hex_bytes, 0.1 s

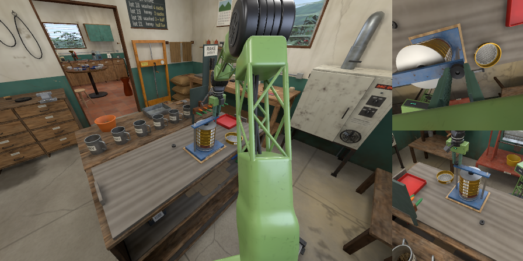R 134 430 846, 0 100 0, 74 0 67, 27. Base. Head -10 33. Camera 681, 0 54 84, 100 0 0

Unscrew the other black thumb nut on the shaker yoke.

800800800800800609FFF800800800800800
